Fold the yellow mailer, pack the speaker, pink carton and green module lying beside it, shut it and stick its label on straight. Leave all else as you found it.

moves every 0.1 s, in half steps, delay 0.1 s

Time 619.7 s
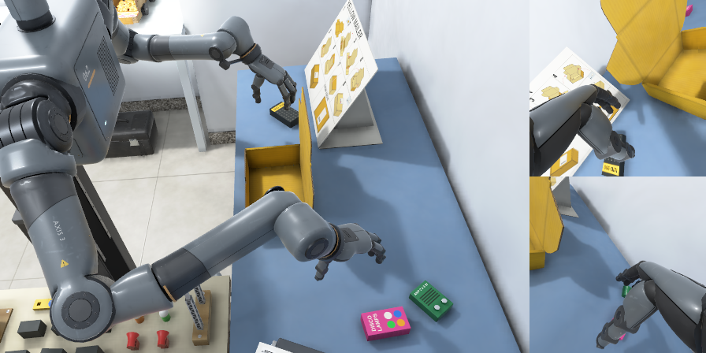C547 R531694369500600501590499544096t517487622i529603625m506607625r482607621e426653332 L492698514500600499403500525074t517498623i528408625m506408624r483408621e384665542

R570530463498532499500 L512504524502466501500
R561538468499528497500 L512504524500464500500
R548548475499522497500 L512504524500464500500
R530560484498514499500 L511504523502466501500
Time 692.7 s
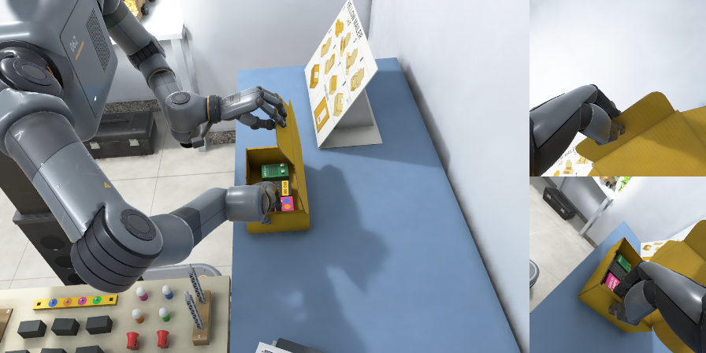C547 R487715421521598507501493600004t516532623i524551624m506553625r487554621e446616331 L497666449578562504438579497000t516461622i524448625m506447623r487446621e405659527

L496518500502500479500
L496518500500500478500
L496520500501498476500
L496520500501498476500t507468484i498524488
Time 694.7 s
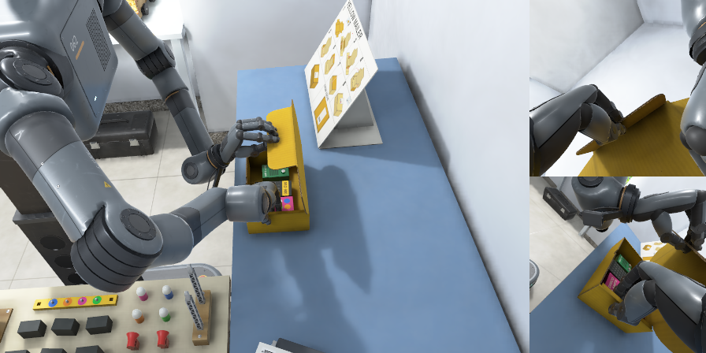C547 R487715421521598507501493600004t516532623i524552624m506553625r487554621e446616331 L493678449600504505496600500000t517462623i524448625m506447623r487448621e413661519

Rt505526490i499487494m500491495r500495498 L500484500500498518500t500501500i500499500m500499500r500499500
Rt502510497i500495498m500497498r500498499 L498474499499500524500m500498500r500498500
Rt500499500i500501500m500501500r500501500 L494468499500500527500t500501500i500498500m500498500r500498500
Ri500501500m500501500r500502500 L487464500500500527500t500502500i500498500m500498500r500498500
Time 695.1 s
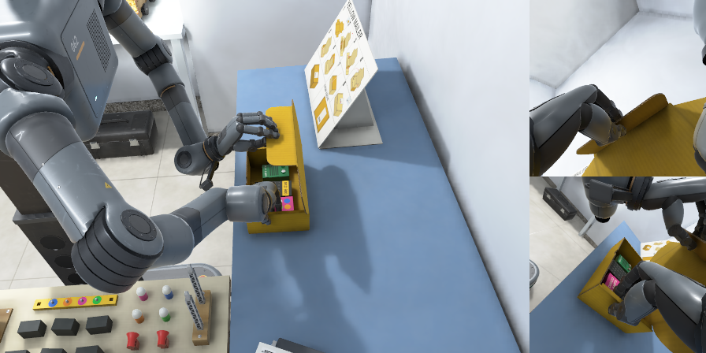C547 R487715421521598507501493600006t517530623i524552624m506554625r487555621e446616331 L492673449598521505480598499002t517464623i524446626m506445623r487445621e409660524

R501496498t500499500i500502500m500502500r500502500 L480460499499500524500t500505499i501493499m500495500r499493500
R495476497t500499500i500502500m500502500r500503500 L471460499499500524500t500510500i502483500m500488501r499486500
R490458497t500496500i501507500m500507500r499507500 L464464500499500524500t500514501i502483500m500485501r499484500
R493470496t500491500i501514500m500514500r499509500 L475478501499500515500t500510501i501489500m500488501r499490500
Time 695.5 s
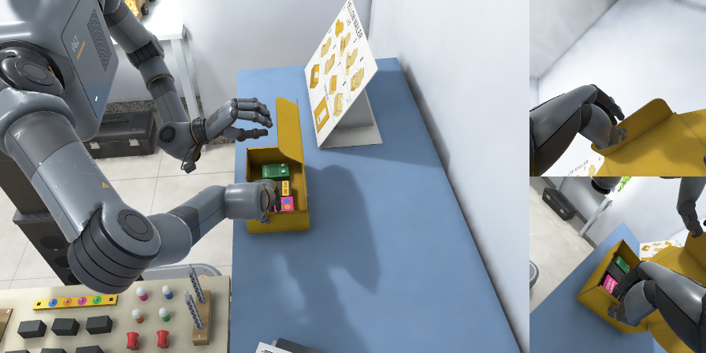C547 R486710421521597507501493600012t517528623i524556624m506557625r486559621e444613329 L486666449592539505461592498025t517473623i525431625m506434624r486432621e401659529

R496490498t500491500i501515501m500514500r499510500 Lm500494500
Rt500495500i501511501m500510500r499510500 L502500501r500499500
Rt500499500
Rt500501500
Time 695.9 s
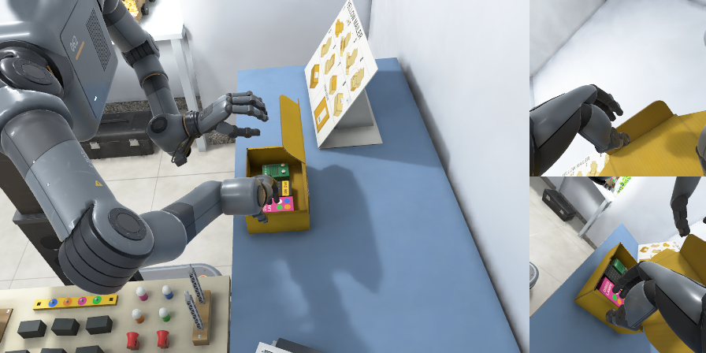C547 R486708421521598507501493600035t517520623i526571625m506572625r485571621e444612329 L485665449591541505459591498035t516479624i526428625m506428624r485428621e400659529

hold
L496500500
hold
L500500500
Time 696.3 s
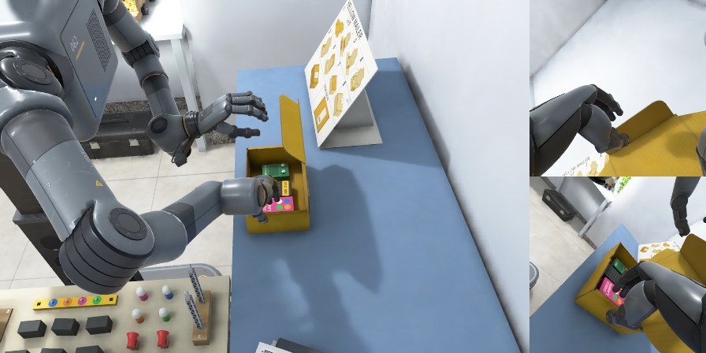C547 R486708421521598507501493600034t517521623i526572625m506572625r485572621e444612329 L485665449591541505459591498035t516479624i526428625m506428624r485428621e400659529

hold
hold
R500500500
R498484495499498497500t500495500i501505500m500505500r500505500 L498506504505504503500t500505500i500495500m500495501r500495500
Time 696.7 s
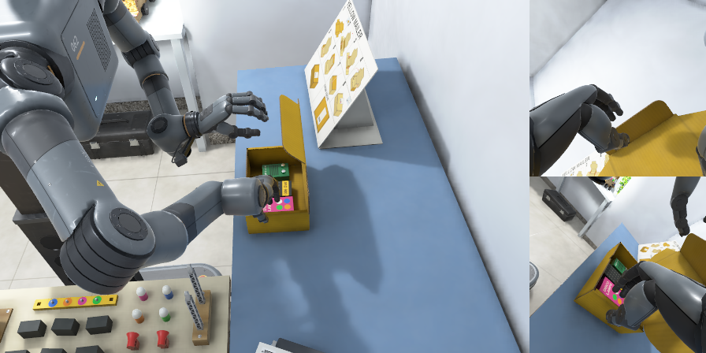C547 R486708421521598507501493600034t517521623i526572625m506572625r485572621e444612329 L485665449591541505459591498035t516479624i526428625m506428624r485428621e400659529

R496454485499496493500t500489500i501511500m500511500r499511500 L501520512518510509500t500510500i501490500m500489501r499489500e506482532
R496440476498494486500t500487500i501513500m500513500r499513500 L502530519527514513500t500513500i501488500m500487500r499487500
R503446468499490479500 L501532521530516515500
R509458460497486474500 L498532521529516517500
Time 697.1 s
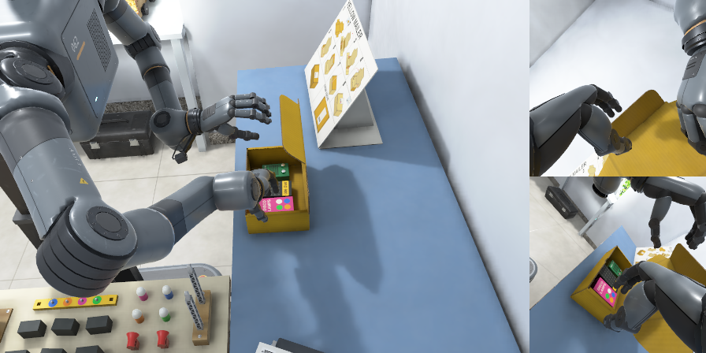C547 R486699417529596507497494600057t517510624i527583625m506584625r484584621e441606325 L485670452588547504453587515057t516489624i527417625m506416625r484416621e401656535

R514466454497486470500 L498532521528516516500
R516472454497486470500 L499532524529516514500
R518474460499484470500 L498532526529518514500
R520478470499482470500 L497532528529518514500
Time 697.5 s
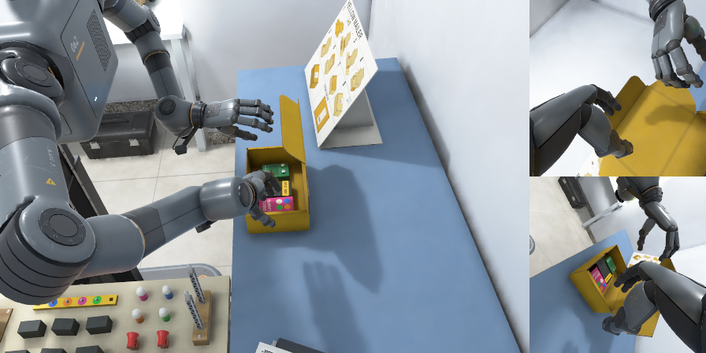C547 R491690406551585511483498599062t517508623i527586625m506586625r484586621e430598318 L484678458581558505446572542062t516492624i527415625m506414624r484414621e401646547

R521486484501482471500 L496532530529518514500
R521492499505480473500 L495532531529518514500
R523498512506478474500 L495530533527520513500e512452535
R524502519506478474500 L495528536527520513500e512448535
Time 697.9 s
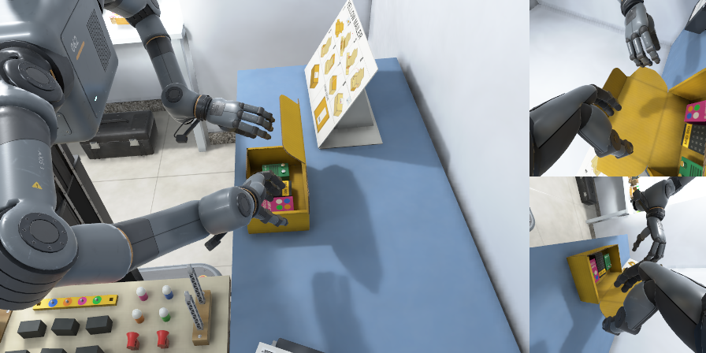C547 R496687406565573522468501595062t517508623i527586625m506586625r484586621e428600317 L483686465576565507447555564062t516493624i527415625m506414624r484414621e402637554

R524502523506478474500 L496528538527520513500e510450530
R518502518505482480500 L495528540527522513500
R509500509 L495526540527522513500
R502498501501498498500 L495522540525522513500
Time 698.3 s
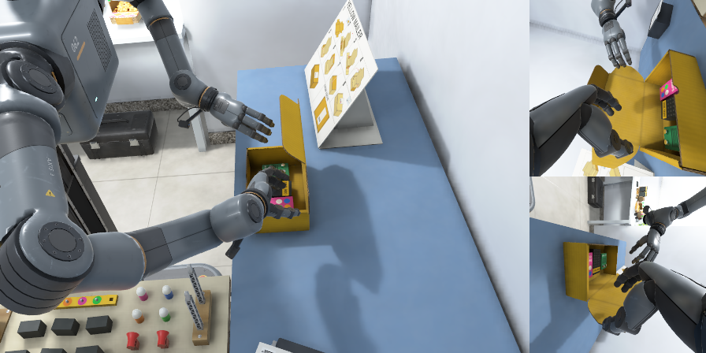C547 R500687410571562533457502590062t517508623i527586625m506586625r484586621e430604319 L482692474570571510454534582062t516493624i527415625m506414624r484414621e404626561

L496520543523524512500
L498518544523526512500
L500516545522526513500
L503512544521526513500
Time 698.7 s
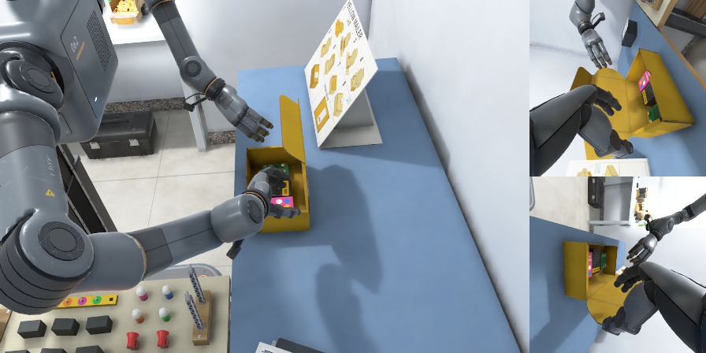C547 R500687409571562533456502590062t517508623i527586625m506586625r484586621e430604319 L481696483565575510468515594062t516493624i527415625m506414624r484414621e405615565

L505506543519528512500
L508498542517530511500
L512492542513528511500
L515486541510528507500
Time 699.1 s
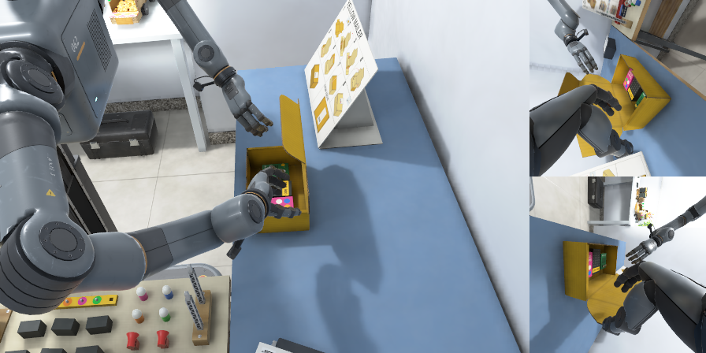C547 R500687409571562533456502590062t517508623i527586625m506586625r484586621e430604319 L483696492560580506489501599062t516493624i527415625m506414624r484414621e401611566

L520476537505530503500
L524468528501532498500
L530470515499532493500
L530476502496528487500
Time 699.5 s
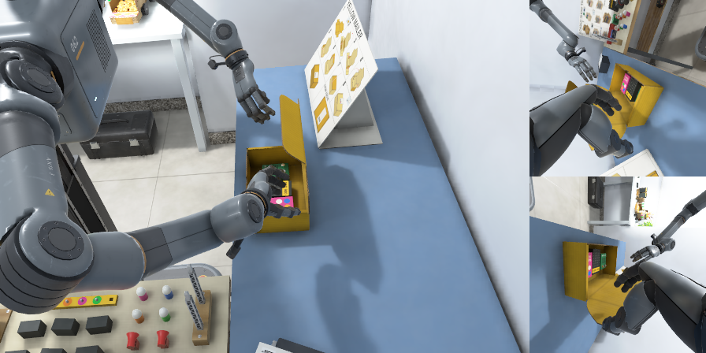C547 R500687410571562533456502590062t517508623i527586625m506586625r484586621e430604319 L487690498561579493514498599062t516493624i527415625m506414624r484414621e396615565

L530486490495526479500
L527496482495524475500
L527500478496524473500
L523500480496520476500
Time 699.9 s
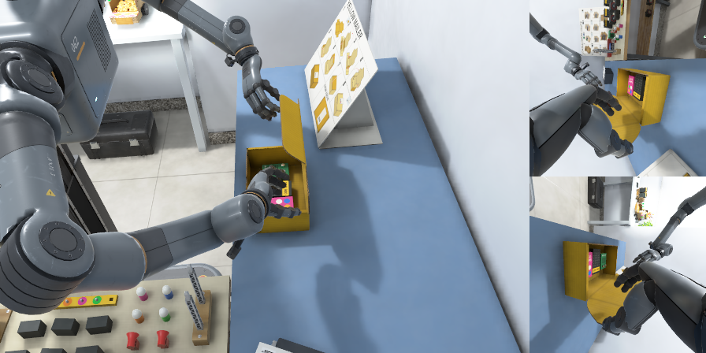C547 R500687409571562533456502590062t517508623i527586625m506586625r484586621e430604319 L494688494570567477533498594062t516493624i527415625m506414624r484414621e397625562

L514500489496512487500
hold
L498500499
hold
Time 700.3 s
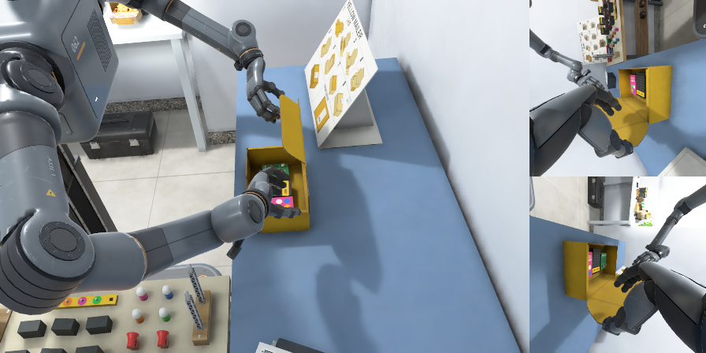C547 R500687409571562533456502590062t517508623i527586625m506586625r484586621e430604319 L496687493573562471538498592062t516493624i527415625m506414624r484414621e397629560

R505500503501498498500 L505500498501502498500
R526500506500490496500 L527500496502510496500
R543500508500482496500 L544500493500516496500
R549500509502480496500 L548498493499520497500
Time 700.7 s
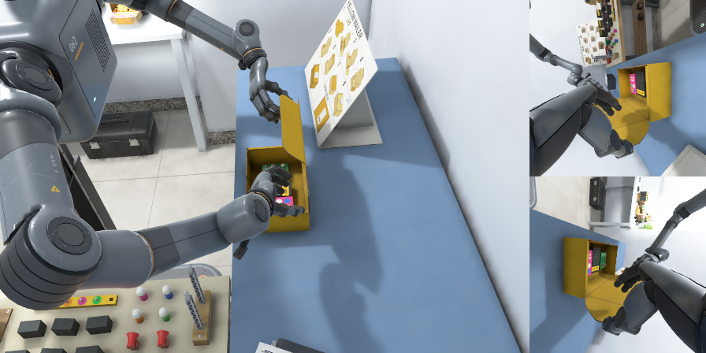C547 R504687411570560538450503587062t517508623i527586625m506586625r484586621e436603321 L501687492572560467544496590062t516493624i527415625m506414624r484414621e402631558

R539500511501482498500 L538498490499516497500
R515498519500494500500 L517498479
R496498525500508500500t500501500i500499500m500499500r500499500 L497498474500492500500t500499500i500499500r500501500
R485498521501522498500 L486498479500478500500t501494500i500502500m500502500
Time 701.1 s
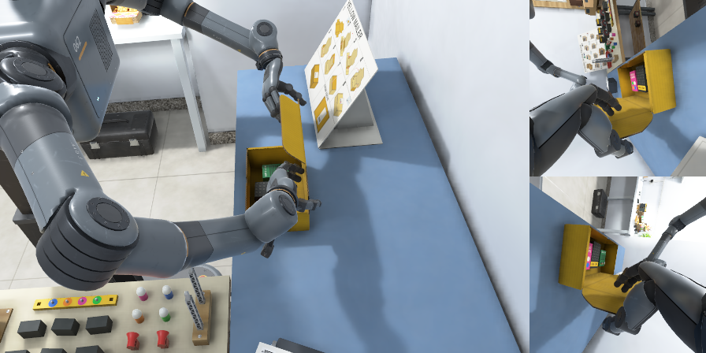C547 R510687415569560542446503584062t517508623i527586625m506586625r484586621e441603325 L506687488571560463548497588062t516492624i527414625m506414624r484414621e408633556

R482498513503528499500i500497500m500497500r500497500 L482498487498470499500t501500500m500503500r500503500
R485498508502526501500t500510500i500497500m500498500r500499500 L485498490497472501500t500495500m500501500r500504500
R489498508500522500500t501521498i499492499m500496499r500497500 L488500492497478501500t500484499i500506500m500503500
R492500507501522498500t502528497i499489499m500494499r500496500 L492500494498480499500t501472496i499512499m500506499
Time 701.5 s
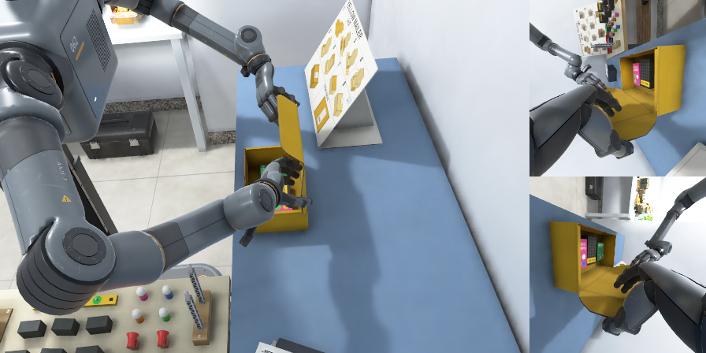C547 R507687416575560528463502593054t517512623i527581625m506583625r484585621e431614321 L503687486577560478530497596058t517492624i527418625m506416624r484417621e402632557

R490498511503522499500t502526496i499490499 L490500493498480499500t502470496i499512499m500507499r500502500
R489498513503522499500t499495501i500505501m500501501r500497500 L487500489497478501500t499502500i500498500m500502500r500502500
R489498513501524498500t498484502i501507501m500501501 L488500487497476501500t499514502m500499501
R490498511501526498500t498480502 L490500488498476499500t499518502
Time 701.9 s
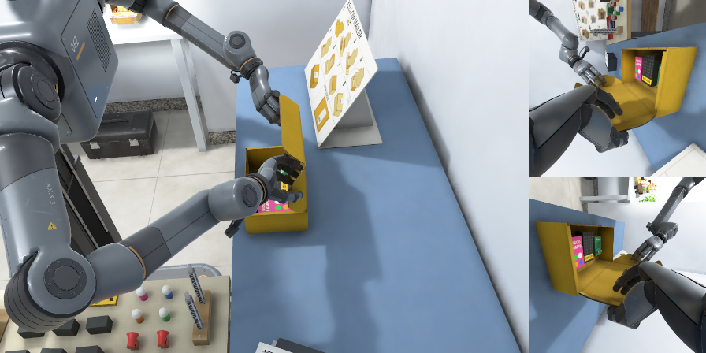C547 R505687418579559516479501598045t517518623i526579625m506580625r484581621e419629323 L501687485580559490513499599045t517483623i526422625m506421624r484419621e399631559

R495498506501518498500t499488500i500501500 L493500492498484499500t500510500
Rt500494500 L497500496500494500500
R500500500
Rt501502500 Lt500498500
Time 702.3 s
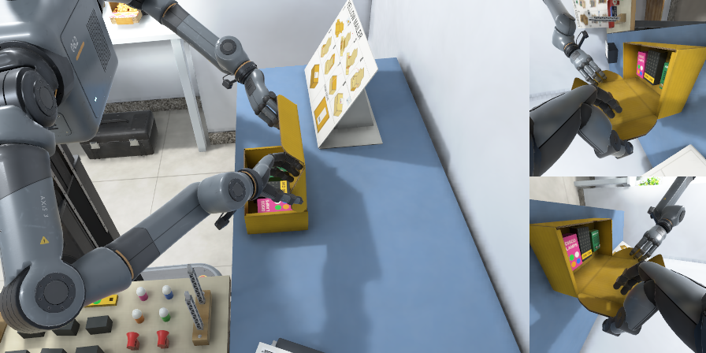C547 R504687418580559510487500599058t516505624i527580625m506580625r484580621e414635325 L501687484581559496506499600057t516493623i527420625m506420625r484420621e400629560

R500500500t501504500 L500500500t500496500
R499500502500502500500t501506500 L500500500500498500500t501495500
R496500503500506500500t501507500 L498500499500496500500t501494500
R492500507500510500500t501507500 L494502495500492500500t501494500
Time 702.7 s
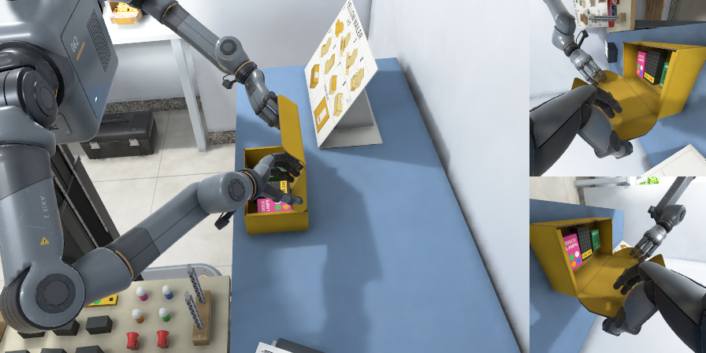C547 R504687418580559510488500599056t516507623i527580625m506580625r484580621e414635325 L501687484581559497505499600055t516492623i527420625m506420625r484420621e400629560

R483500516500512500500t501507500 L483502485498488499500t501494500
R479500523502512501500t501501500i500495500m500495500r500496500 L479502476497488501500t501493500
R481500529502508501500r500495500 L479502470
R487500531i499494500m500495500r500495500 L487502469500498500500t501498500i500505500m500505500r500504500
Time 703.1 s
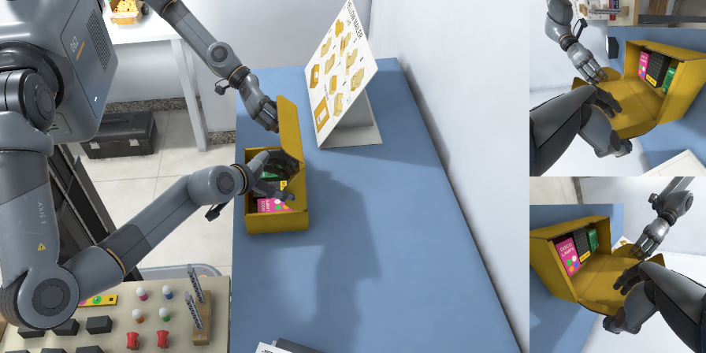C547 R500687422581559503496500600051t517509623i526576625m506576625r485577621e407644331 L497688480581559502497500600052t517488623i527420625m506420625r484420621e407621562

R492502534t500503501i500499500m500499500r500495500 L495502466t500501500r500505500
R496502530t500511500i500496499m500499499r501494500 L499500470i499509500m500509500r501509500
R498500517t501521498i499492498m500496498 L497500483i499506500m500505500r500505500
Rt501521497i499492498r500498500 Li499506500m500505500r500505500
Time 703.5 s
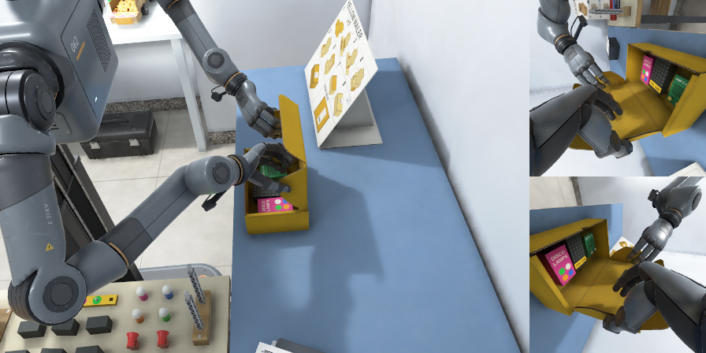C547 R499688428581559503497500600040t517515623i526571624m506573624r485571621e407648335 L496688475581559503496500600047t516492623i526429625m506428625r485428621e413619561

R500500500t502524495i499490498m500495499 L499500502i499506500m500505500r500505500
R500500496t501513498i500496499m500498500 L500500504i499506500m500505500r500505500
R499498493t501512497i500496499m500498500 L501500507i499506500m500505500r500505500
R498498495t500502499i500501500m500500501 L501500507i499506500m500505500r500505500
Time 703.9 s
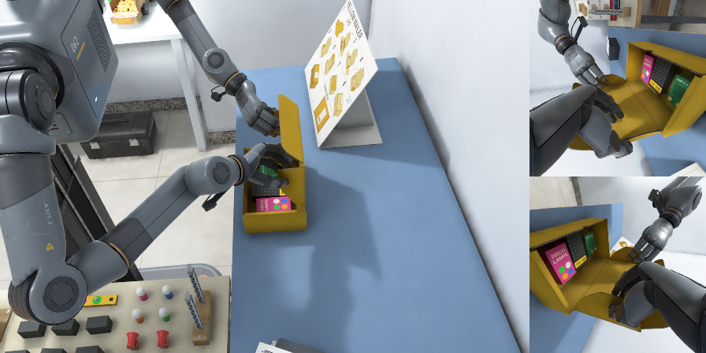C547 R499688427581559503497500600016t519533621i525563622m506569623r485570621e407647334 L496688475581559503497500600040t516491623i525436625m506434625r486433621e412619562

R500498496t500505499i500498500m500499500 L501500507i500505500m500505500r500505500
R501500494t499500501i500501501m500501500 L499500506i499506500m500505500r500505500
R501500494t500505499i500498500m500499499 L499500506m500505500r500505500
R500500496t500506498i500498499 Lt501493500i500502499m500500499r501508500
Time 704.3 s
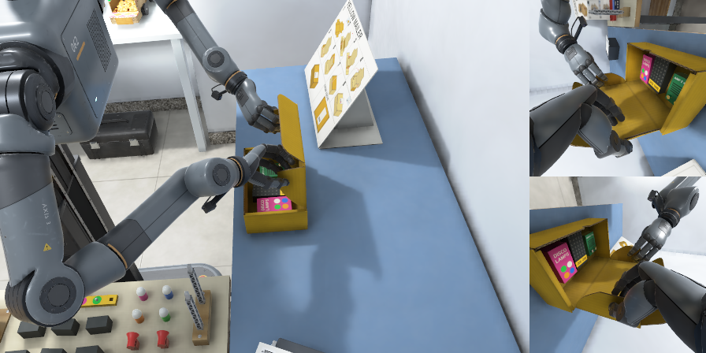C547 R499688426581559503496500600015t518534621i525562623m506569623r485570621e406646333 L496688477581559503497500600033t516491623i524443625m506440625r486440621e410620562

R499500497t501516494i499487497m500488498r500497500 L499500502t501485499i500505497m500501498
Rr501491500 Lt502475497i499509496m500503498
Rm500490499r501489500 Lt502470494i499513495m500506498
Rt501512496i499491498m500494500r501489500 Lt501483496i499506497m500503499
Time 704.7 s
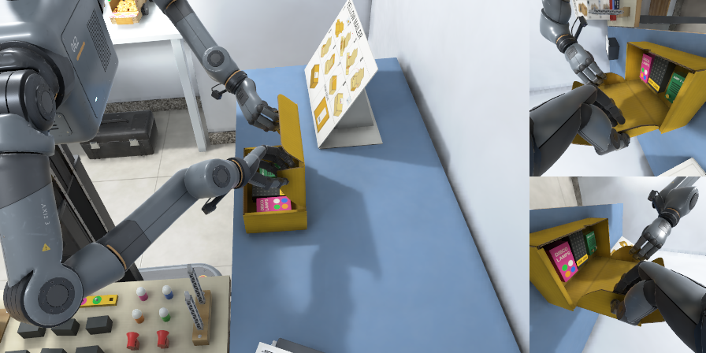C547 R499688425581559503497500600000t518540619i524556622m506557621r486562621e406646333 L496688477581559503497500600006t518470622i524452621m506444622r487446621e410620562

Rt501514495i499490497m500495500r501493500 Lt501488496i500504498m500502499
Rt502515494i499489496r500495500 Lt501490497i500505498
Rt502516493i499487495m500496499r500496500 Lt501487496i499507498m500504500
Rt502517493m500496499r500496500 Lt501484495i499514496m500509499r501506500
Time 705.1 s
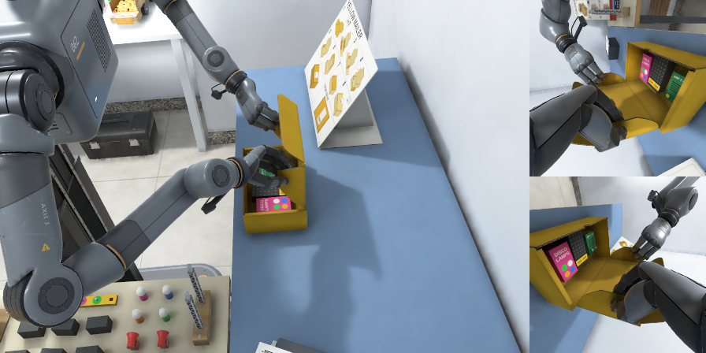C547 R499687425581559503497500600000t518540620i524555623m506554622r487554621e406646333 L496688477581559503497500600002t518467621i524452621m506446622r487446621e410620562

Ri499487495m500496499 Lt501483495i499514496m500509499
Rt502519492i499486495m500496499r500497500 Lt501481494i499516494m500508499
Rm500495499 Lt502477492m500506499
Lt503475491m500506499
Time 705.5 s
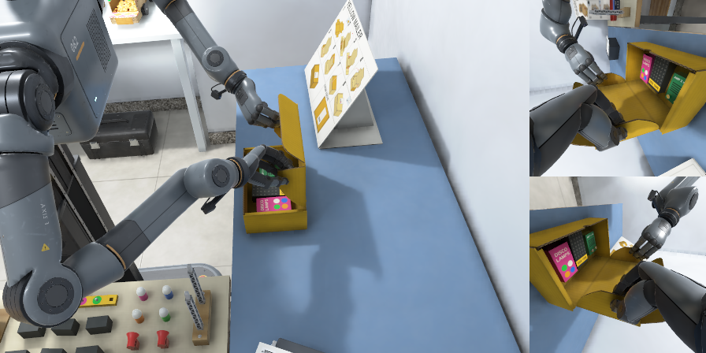C547 R499687425581559503497500600000t518539621i524554624m506553623r487551621e406646333 L496688477581559503497500600000t517469622i523456623m506454622r487452621e410620562

Rt503521491i499485494m500495498r500498500 Lt503473490
R501502503 L502500501
R498502513499502497500r500496498 L502502510501502498500
R495504524500504496500 L503502521500504496500
R491504536500504496500 L502502532500504496500
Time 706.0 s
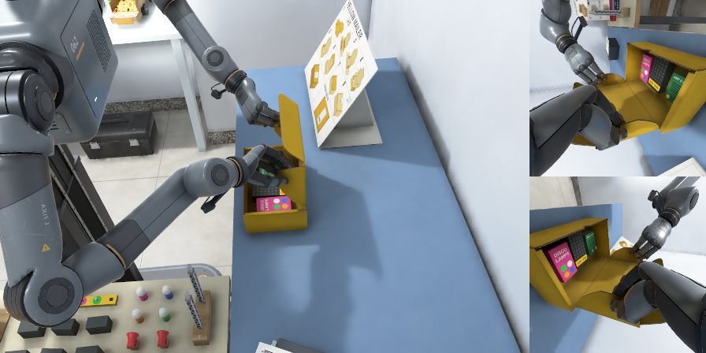C547 R498687426581558502497500600000t518539621i524553624m506552623r487550621e405648334 L496688478581558502497500600000t517469623i523456623m506455623r487452621e408621562

R487504543498506495500 L500504545501504494500
R485506548499506493500 L499504551499506493500
R482506558500508491500i499485493r500499500 L501506561500506491500
R482508567501508489500 L503508566501506489500
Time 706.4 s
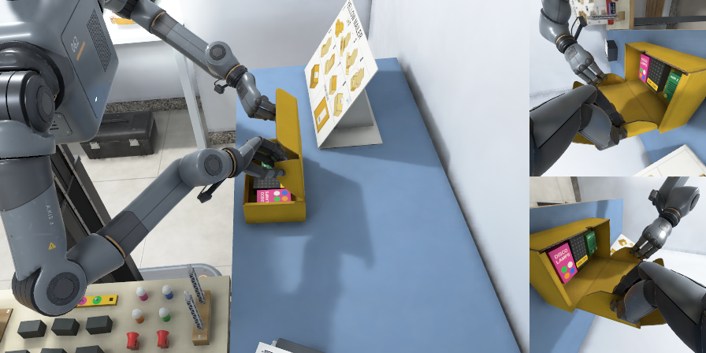C547 R496688436584554498502500600000t518539621i524553624m506552623r487549621e399658348 L495689488584555497503500600000t517469623i523456623m506454624r487452621e384638554

R483508570501508489500 L503510566499508488500t504474490m500506497r500504498
R484508563500508491500 L503508560498506490500
R488506550499506493500 L502508546501504494500
R492506534498504495500 L503506530500502496500
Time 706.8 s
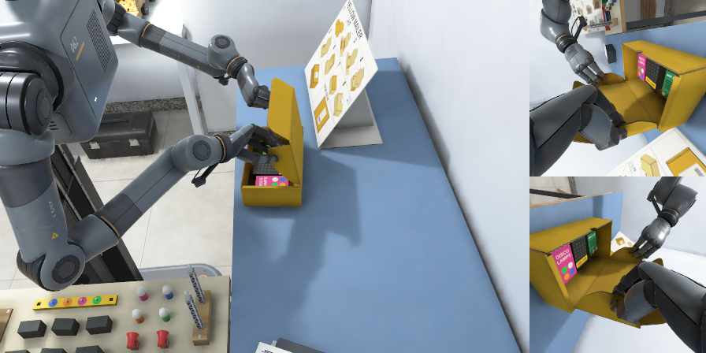C547 R492690449587548493509500600000t518539621i524553624m506552623r487549621e390665365 L495690501587548492509500600000t517469623i523456623m506454624r487453621e376643548

L503504513
R500502504
R502500501 Li499513493m500507496r500502499
hold
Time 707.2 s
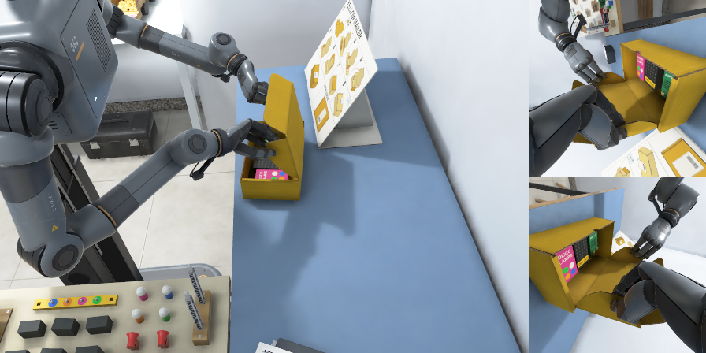C547 R491690452588547491510500600000t518539621i524553624m506552623r487549621e389666368 L495690504588546492510500600000t517469623i523456623m506455623r487453621e375644548

hold
hold
Re510498489
R500502500t503522490i499484492r500500501e529496474
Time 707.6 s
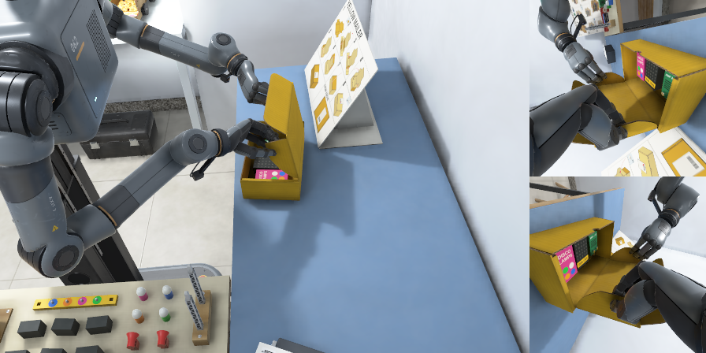C547 R491690452588547491510500600000t518539621i524553624m506552623r487549621e390665367 L495690504588546492509500600000t517469623i523456623m506455623r487453621e375643548

Re543494463 Lt505473490i499514493r500501500
Re548492462
R497506501499500497500r500502500e522494478 L496506503499500497500
R487512503500500491500e481500502 L487514504498500490500
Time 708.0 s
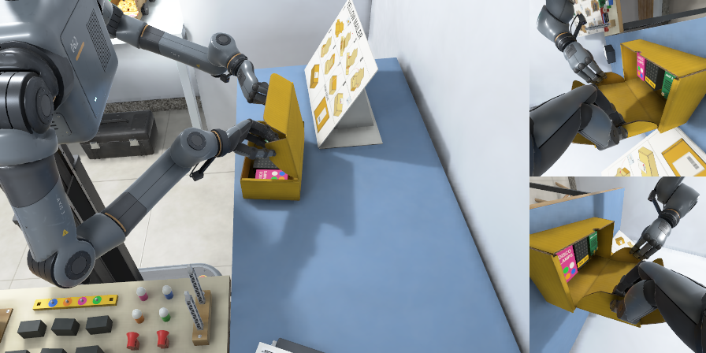C547 R491690452588546491510500600000t518539621i524553624m506552623r487550622e397664361 L495690504588546492510500600000t517469623i523456623m506455623r487453621e375644548

R479518505499500484500m500496499r500498498 L479520505499498484500
R479522505497500479500r500495497e443504529 L478522504498498481500
R482522504497500479500e453500523 L480526504497500479500
R483528503497498479500 L483528503497500479500t505473489r500499500
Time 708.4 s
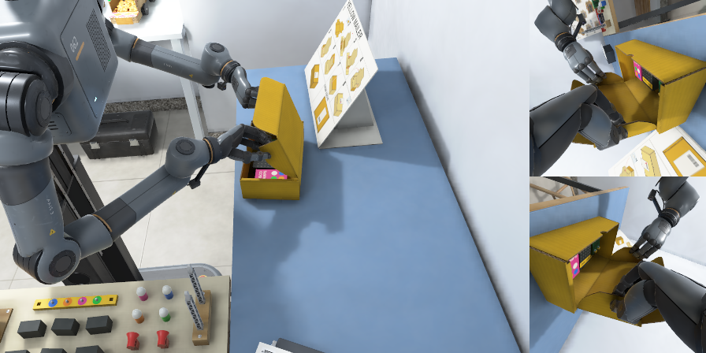C547 R487694453594532490510500599000t518539621i524553624m506552624r487550621e387665365 L491694504594532491510500600000t517469623i523456623m506455623r487453621e367651536

R483532503496498480500 L483528503497498479500
R486532502496498480500i499484492r500498499 L486530502497498479500
R487532503497500479500 L488530501497500479500
R488532501497500479500t504522490r500499500 L490528502496500480500r500504498
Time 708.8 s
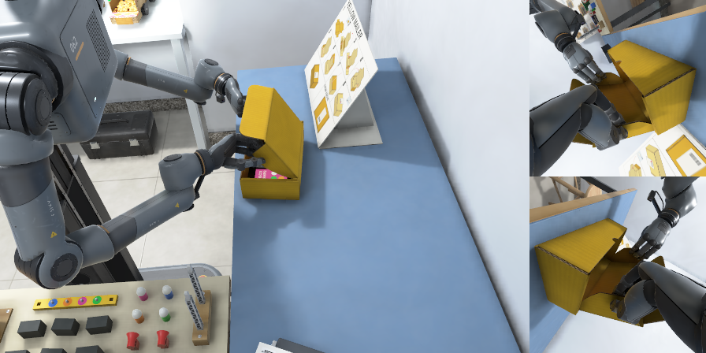C547 R484698453598518491509500600000t518539621i524553624m506551623r487549620e391664361 L487699505598517491509500600000t518469623i523456623m506455623r487452621e364655527

R493524501498498486500 L495522502498498486500
L499512502
R502506501500500500500
L502502501499500502500
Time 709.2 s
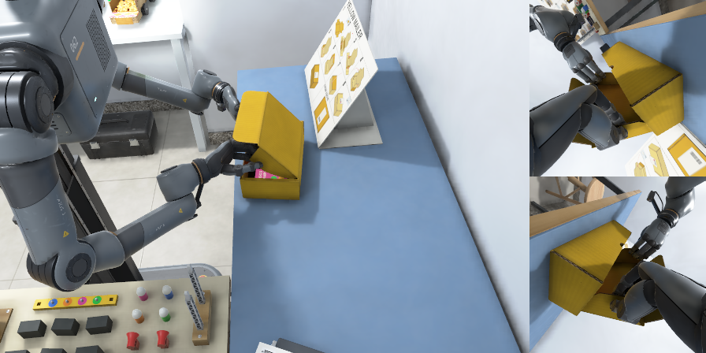C547 R482701453599508491509500600000t518539621i524553624m506551624r487550621e398663359 L486702505599508491509499600000t518469623i523456623m506455623r487454620e364658520

Lt505474490r500501500
Lt502487497i499507497m500503499
Lt500501500i500499500m500500501r500500499
Lm500499500r500499500
Ri499483491m500496497r500499500 Lt500501500i500498501m500498500r500498500
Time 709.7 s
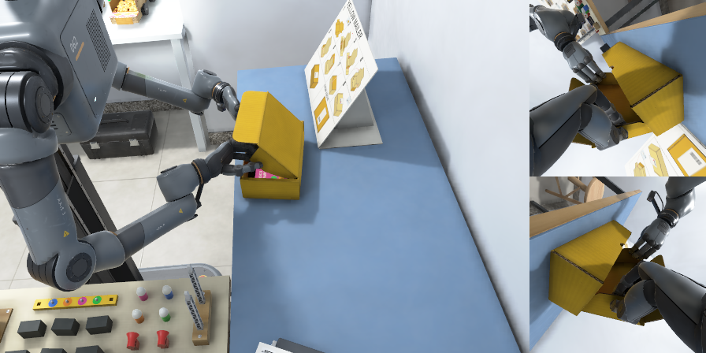C547 R482701453599508491509500600000t518539621i524553624m506552624r487550621e398663359 L486702505599508491509500600000t517471623i523456623m506455624r487454620e364658520

Lt500501499i500497501m500497499r500497500
Lt500502499i500495501m500496499r500496500
Lt500507500i502483501m500485501r499490500
Lt500508501i503473500m500487501r499486501
